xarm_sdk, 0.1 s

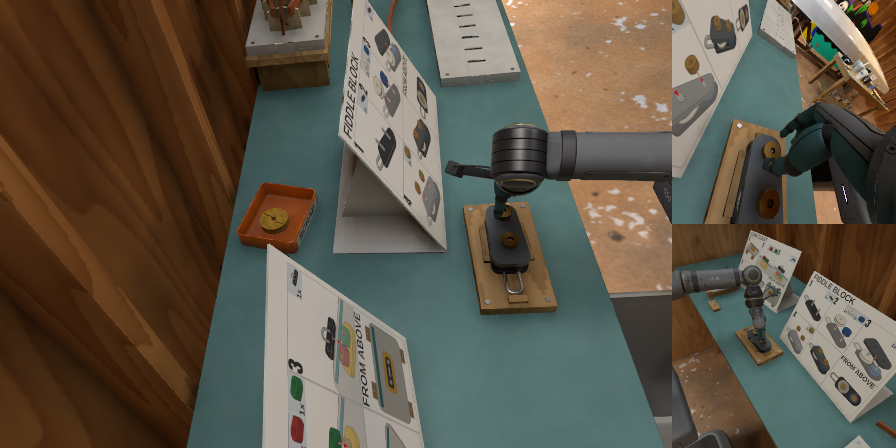R 496 49 80, 9 0 -100, -48 -88 -5, 24, tips 13 14 105, 12 64 106, 6 37 63. Base. Camera 677 622 724, 10 -65 -76, -99 -2 -12
arm.set_servo_cartesian([495.5, 49.4, 80.0, -177.2, -4.6, -28.9])
arm.set_gripper_position(256)
arm.move_thumb(12.6, 13.6, 104.6)
arm.move_index(12.5, 64.1, 105.5)
arm.move_middle(5.5, 36.9, 62.6)
base.move(0.0, 0.0, 0.0)

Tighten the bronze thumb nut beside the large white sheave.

arm.set_servo_cartesian([494.0, 48.8, 83.0, -172.2, -18.3, -15.3])
arm.set_gripper_position(258)
arm.move_thumb(12.6, 13.5, 104.6)
arm.move_index(12.4, 64.2, 105.5)
arm.move_middle(5.5, 37.0, 62.7)
base.move(-0.2, -0.2, 0.0)
